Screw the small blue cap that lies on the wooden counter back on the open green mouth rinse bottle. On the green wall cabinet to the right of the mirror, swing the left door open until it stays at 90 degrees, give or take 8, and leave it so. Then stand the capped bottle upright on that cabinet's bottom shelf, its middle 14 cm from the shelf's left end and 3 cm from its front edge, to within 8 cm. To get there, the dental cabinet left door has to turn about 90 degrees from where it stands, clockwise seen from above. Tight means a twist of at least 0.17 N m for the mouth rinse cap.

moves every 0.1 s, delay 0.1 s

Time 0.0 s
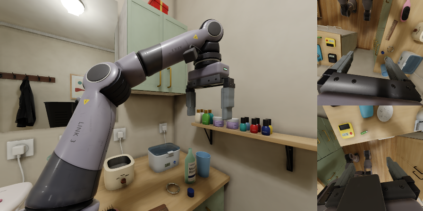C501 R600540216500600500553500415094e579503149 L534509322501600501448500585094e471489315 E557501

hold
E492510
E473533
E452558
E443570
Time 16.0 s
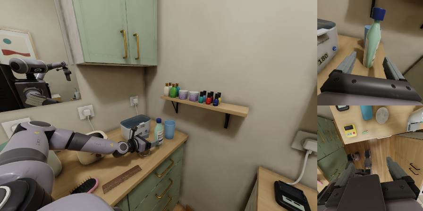C518 R599533241500600500573500431094e596496171 L494598391568521571572500431079e402550323 E543518

L511502512
L517503518
Re500500500 L520504520e523502518
L520502521
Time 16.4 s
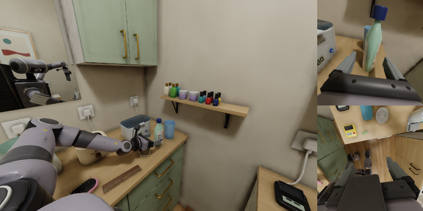C518 R599533241500600500573500431094e596496171 L500599396568521570572500431079e410549330 E543518

L518502519500500500500
L515499516
L511500512
L506500507
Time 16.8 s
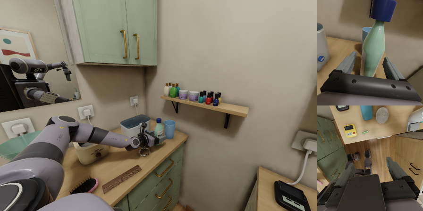C518 R599533241500600500573500431094e596496171 L507599403568521570572500431079e417550334 E543518

hold
hold
L499500500500500500493
hold
L500500500
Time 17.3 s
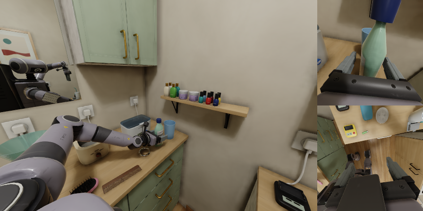C518 R599533241500600500573500431094e596496171 L508599405568521570572500431079e418550334 E543518

hold
L500500500500500500493
L500500500
L500500500500500500493
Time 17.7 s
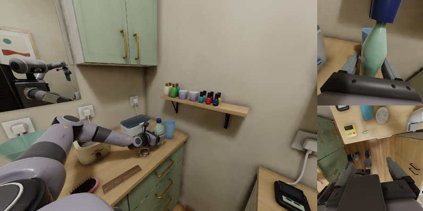C518 R599533241500600500573500431094e596496171 L508599405568521570572500431065e418550335 E543518

hold
L500500500500500500493
hold
L500500500500500500493
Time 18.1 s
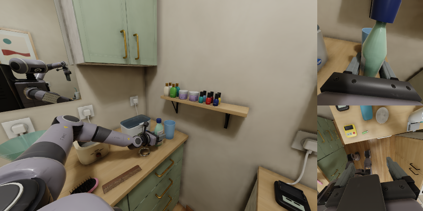C518 R599533241500600500573500431094e596496171 L508599405568521570572500431051e418550334 E543518

hold
L500500500500500500493
hold
hold
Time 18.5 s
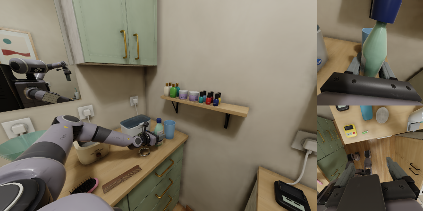C518 R599533241500600500573500431094e596496171 L508599405568521570572500431048e418550334 E543518

L500500500500500500504
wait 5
R496502505500498500500 L501495498
R492505511500497500495 L501489496
R488507517500495500500 L504483489501501500500
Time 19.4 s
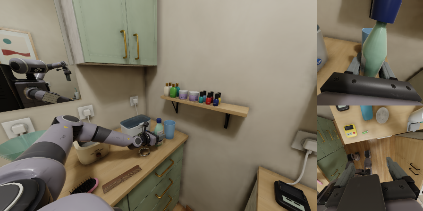C518 R598534242500600500574500433094e596495173 L508598404568521570572499431048e417549334 E543518

R487508519500494500492 L508482481
R484510523500493500500 L514484470500502500500
R481511527500492500500e495494525 L519489462500503500500
R479512530500491500495e494494528 L523494456500504500500
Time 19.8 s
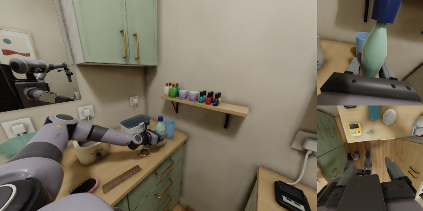C518 R592538251500600500580500440086e596494182 L512592394569521569571500429048e414548332 E543518

R479513531501491500491e494497530 L526498455500504500500
R479514532501491501500e494500531 L528500454500504500500
R479513531500491501496e493500532 L528501454500505500500
R478512531500491500500 L527502455500506500500
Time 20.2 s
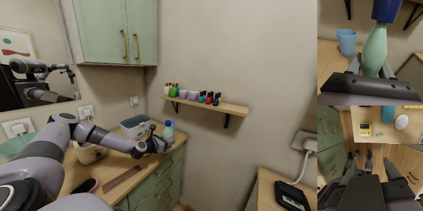C518 R584543265500600500587500451073e593493195 L523591375573521565567500425048e419547335 E543518

R478513531501491500496 L527503455500507500500
R478513531501491500500 L529504455500508500500
R478513532500490500496 L529504455500509500500
R478513532500490500500e485506533 L528504455500511499500
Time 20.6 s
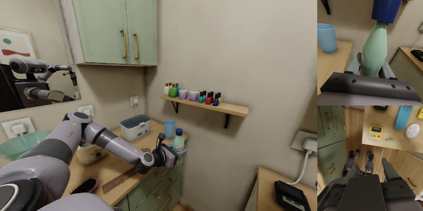C518 R574548278500600500593500463065e589495210 L534593356579521557559500419048e429549339 E543518

R479513531500491500495 L528504456500513499500
R479513531501491500500 L528504456500514500500
R479513531501491500496 L528504456500514500500
R479513530501491500500 L527504455500513500500e532503505
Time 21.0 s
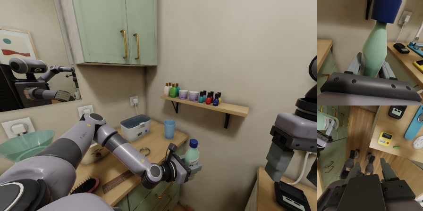C518 R566554291500600500597500476056e583499223 L546595337588521542543500410048e440552342 E543518

R480512529500492500500 L527503455500511500500
R483510525500493500500 L526503457500509500500
R485509521501493500496 L524503461500507500500
R488507517501494500500 L519502467500505500500
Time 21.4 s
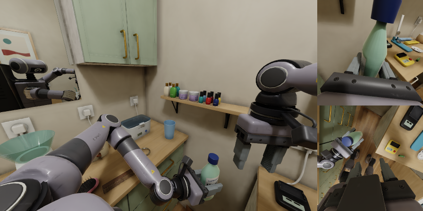C518 R558559303500600499599500487052e576505234 L556597318594521528529500404048e456555343 E543518

R490506514500496500500 L515500475500503500500
R494503508500498500500 L508500487500502500500
hold
hold
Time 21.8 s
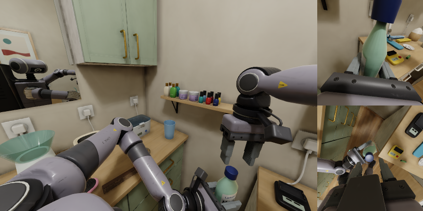C518 R554561308500600500600500493052e573508238 L562597309595521524525500403048e462556342 E543518

hold
R500508500e500499499
R500516500
R500523499
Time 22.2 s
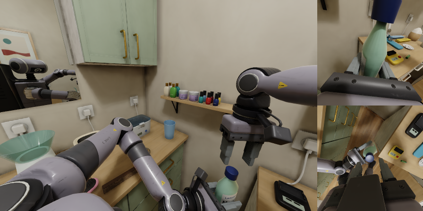C518 R554563308500600500600500493052e573508238 L562597310595521524525500403048e462556342 E543518

R500526499
R500523500
R499516500
R499508500
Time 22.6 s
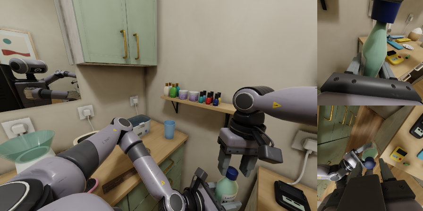C518 R554572308500600500600500493052e575511239 L562597310595521524525500403048e462556342 E543518

hold
hold
R500500500500500500460
R500500500500500500460
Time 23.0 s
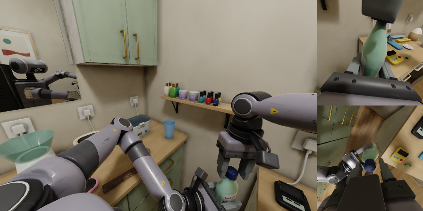C518 R554574308500600500600500493052e575511239 L562597310595521524525500403048e462556342 E543518

R500500500500500500460
hold
hold
R500500500500500500479
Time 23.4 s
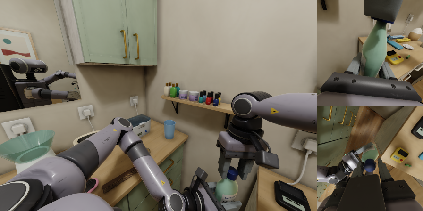C518 R554574308500600500600500493030e575512239 L562597310595521524525500403048e462556342 E543518

hold
hold
hold
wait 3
R500500500500517500500
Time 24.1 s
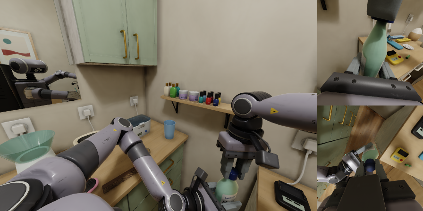C518 R554574308500600500600500493030e575512239 L562597310595521524525500403048e462556342 E543518

R500500500500534500500e494493499
R500500500500547500500
R500500500500553500500
R500500500500557500500
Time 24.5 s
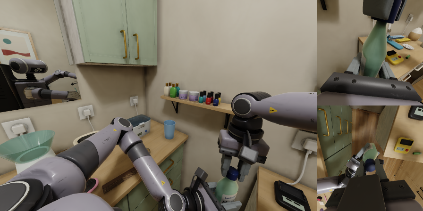C518 R554574308500600500583500445030e573509239 L562597310595521524525500403048e462556342 E543518

R500500500500558499500
R500500500500558499500e499498499
R501500500500557499500
R501501500500557500500e501501499
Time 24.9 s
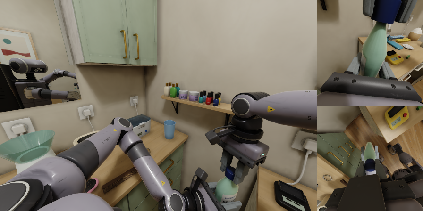C518 R554574308500600500515500401030e571508239 L562597310595520524524500403048e462556342 E543518

R501500500500558499500e501501500
R501500499500558499500
R501500499500558499500e501500500
R501501499499557499500
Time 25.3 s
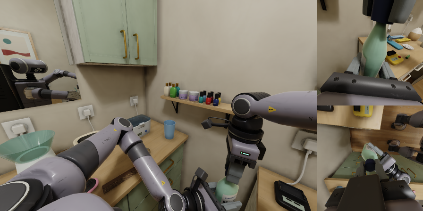C518 R554574308499600500437500422030e571508238 L562597309595521524524500403048e462556342 E543518

R501500500499557499500e500501501
R501500500499558499500e500500500
R501500499499558499500
R501501499499558499500e499500500
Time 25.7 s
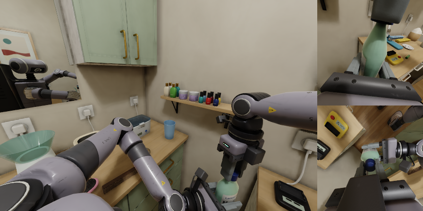C518 R554574308499600500400499495030e571508239 L562597310595521524524500403048e462556342 E543518

R500500499499558499500
R500501499499558499500e500501500
R500500499499558499500e501502501
R500500499499557500500
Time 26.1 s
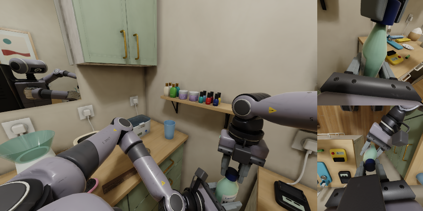C518 R554575308500600501429499570030e572508239 L562597310595521524524500403048e462556342 E543518

R501500499499555500500e499501501
R500500499499543500500
R500500499499529500500
R500500499499519500500
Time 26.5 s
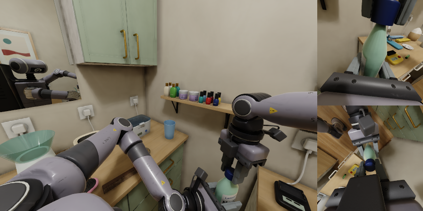C518 R554574308499600501490499599030e571507238 L562597309595521523524500403048e462556342 E543518

R499500499499514499500
R500500499499508500500
R500500499499504500500
hold
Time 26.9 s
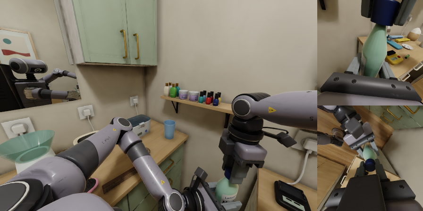C518 R554574308500600501505499600030e571506238 L562597309595521523524500403048e462556342 E543518

hold
L500500501500499500530
hold
hold
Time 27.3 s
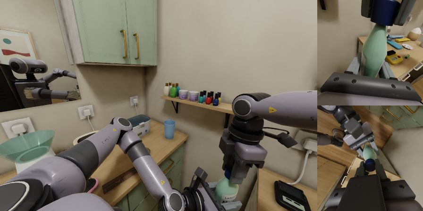C518 R554574308500600501506499600030e570506238 L562597309595521523524500403048e462556342 E543518

hold
hold
hold
L498500498
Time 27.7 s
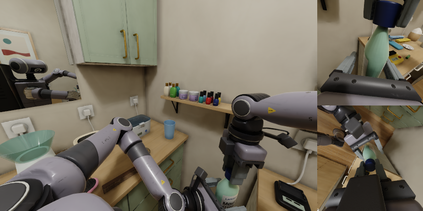C518 R554575307500600500507500600030e570507238 L562597310595521524524500403078e462556342 E543518

L491500496e497499500
L482501495e490498501
L471500495
L463500497500500499500
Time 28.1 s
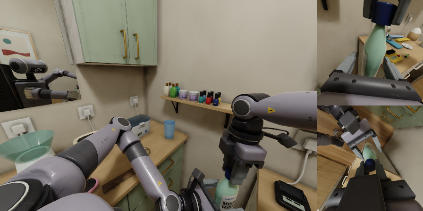C518 R554575308500600500507500600030e570507238 L556597308595521524524500403078e457556342 E543518

L457499506500501497500e441509496
L455497517501502495500e423509488
L458493529502503491500e420503479
L464489536503502489497e430494476
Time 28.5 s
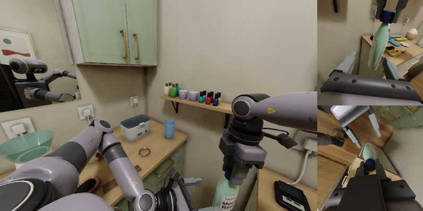C518 R554575308500600500507500600030e570507238 L539596313596515523523500403078e429558338 E543518

L470483543503500490500e448486477
L475476546504497490494
L478469547504494490500
L480465546504491491495
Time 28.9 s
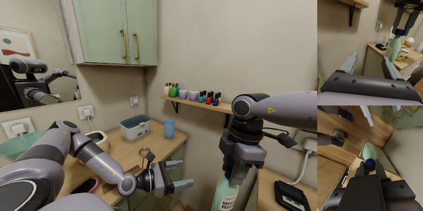C518 R554575308500600500507500600030e570507238 L526588331597500524524501403072e410553329 E543518

L481460545503488493500
L482457543503486494495
R500499500 L481455540503484496500
L480454538504482497496
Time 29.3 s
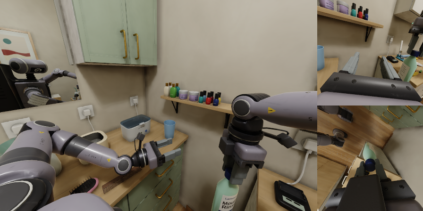C518 R554575308500600500507500600030e570507238 L518571350591489540541502409062e401549322 E543518

L480452536504481498500
L479451535503480498496
L478451533503479498500
L477451530503478499496
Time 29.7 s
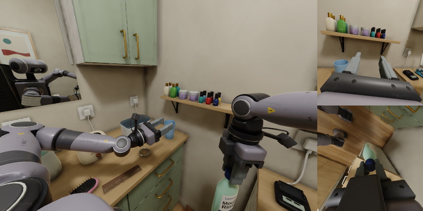C518 R554575308500600500507500600030e570507238 L510551365576484563565505424054e398548319 E543518

L477450528503477500500
L476450526503477500496
L475450524502476500500
L474449523502476500500
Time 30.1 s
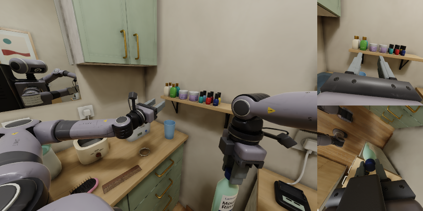C518 R554575308500600500507500600030e570507238 L500529377551480584586507449046e401547323 E543518

L473448521503475500500
L471447519503475500500e524488518
L471447517502474500500e527483519
L470447516502474500497e530481518
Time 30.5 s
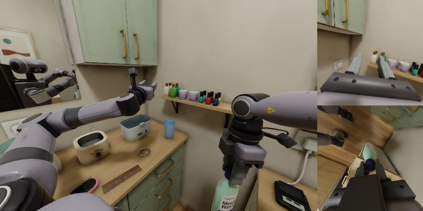C518 R554575308500600500507500600030e570507238 L488507385518477596598507483046e411542330 E543518

L469448516502474499500e531480516
L468449516502474498500e530478513
L468450516502475497500
L469452517503477497500
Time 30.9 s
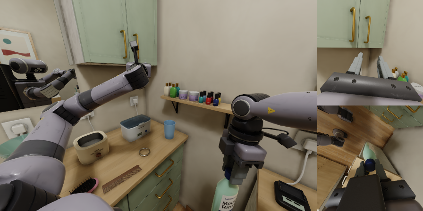C518 R554575308500600500507500600030e570507238 L474486392481476595598505521043e424533336 E543518

L473460516503482498500
L479470513503487498500
L488484508502493499500
hold
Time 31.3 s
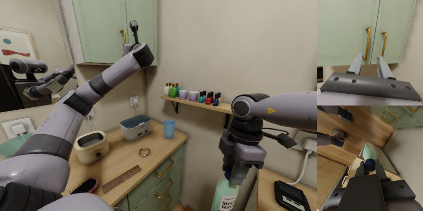C518 R554575308500600500507500600030e570507239 L464471398458475587590500544043e431527337 E543518

hold
hold
L496498507
L491495514500499500494
